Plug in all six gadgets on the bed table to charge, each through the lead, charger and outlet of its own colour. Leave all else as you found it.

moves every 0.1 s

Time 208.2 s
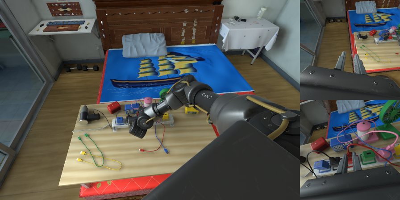C548 R481687388492558581600500509014e538600354 L357615296499562579597519486025e349550183 E465548

R500508500
R500509500
hold
hold
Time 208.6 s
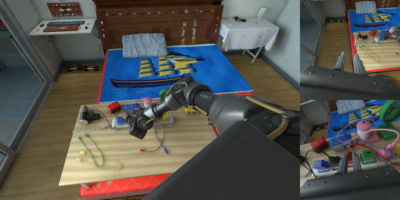C548 R481688389492558581600500509014e537601353 L357615296499562579597519486025e349550183 E465548

hold
hold
R501504501
R501503501
R500500501
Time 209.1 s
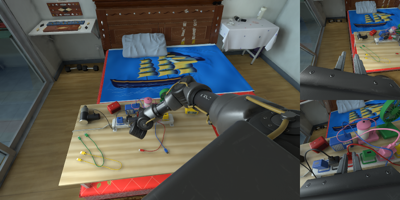C548 R481689388492558581600500509014e537601353 L357615296499562579597519486025e349550183 E465548

R500499500
hold
R500499500500500500511
hold
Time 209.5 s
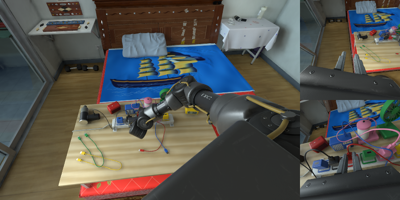C548 R481688388492559580600500509014e538600353 L357615296499562578597519486025e349550182 E465548

hold
hold
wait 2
R500498499
R500496496
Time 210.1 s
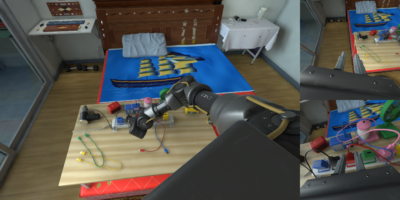C548 R481688388492559580600500509025e538600353 L357615296499562578597519486025e349550182 E465548

R501492492
R502488487
R502482484
R502478483
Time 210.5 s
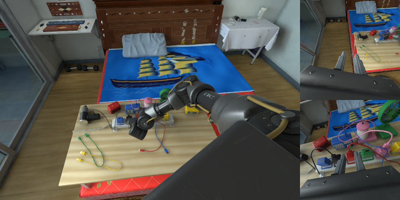C548 R482683383492559580600500509025e542600354 L357615296499562578597519486025e349550182 E465548

R502479486
R502483490
R501490494
hold
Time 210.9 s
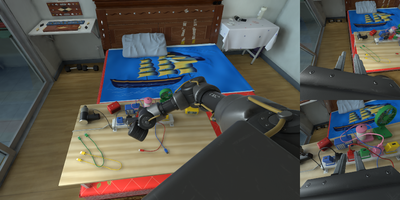C548 R482677379492559580600500510025e547601353 L357615296499562579597519486025e349550182 E465548

hold
hold
R504496496498500502503
R510492491495498504500
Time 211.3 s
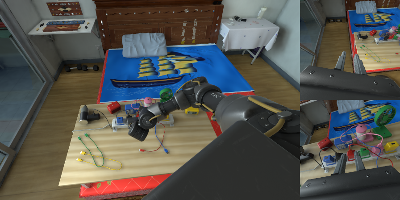C548 R483675378492560579600502509025e548601353 L357615296499562578597519486025e349550182 E465548

R518494484488494508500
R524498479480490511500
R527506476473486510500
R528512475470484507500
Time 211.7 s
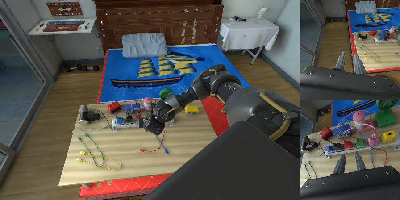C548 R492676369473577557596518521028e564590358 L357615296499562579597519486025e349550182 E465548

R527517475470482501500
R527519476472481495500
R528521476473481489500
R529522477474482483500e488487508
